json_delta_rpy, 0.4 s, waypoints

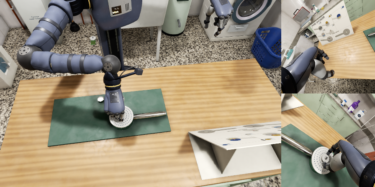R 592 -247 66, 0 0 -100, 92 -39 0, 18, tips 15 23 124, 15 66 126, 7 45 62, -10 42 56, -22 41 51. L 519 233 268, 0 0 -100, -100 0 0, 28, tips 15 -17 125, 15 -76 125, 6 -43 75, -10 -40 66, -21 -39 59. Camera 920 -353 747, -47 29 -84, 50 87 2

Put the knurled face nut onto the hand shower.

{"right": {"position": {"x": 0.7, "y": 0.0, "z": 43.2}, "rotation": {"roll": 0.0, "pitch": -0.1, "yaw": 0.0}, "grip": 0.33, "thumb": {"thumb_x": -0.1, "thumb_y": -8.4, "thumb_z": 0.0}, "index": {"index_x": 0.0, "index_y": 12.9, "index_z": -0.1}, "middle": {"middle_x": -0.5, "middle_y": -1.7, "middle_z": 8.0}, "ring": {"ring_x": 0.0, "ring_y": -1.5, "ring_z": 5.8}, "little": {"little_x": 0.5, "little_y": -1.5, "little_z": 4.8}}, "left": {"position": {"x": 0.1, "y": -0.1, "z": 0.1}, "grip": 0.28, "thumb": {"thumb_x": -0.1, "thumb_y": -0.3, "thumb_z": -0.5}, "index": {"index_x": -0.1, "index_y": -0.2, "index_z": 0.0}, "middle": {"middle_x": 0.0, "middle_y": 0.0, "middle_z": 0.1}, "ring": {"ring_x": -0.1, "ring_y": 0.6, "ring_z": 0.0}, "little": {"little_x": 0.4, "little_y": 0.0, "little_z": 0.1}}}
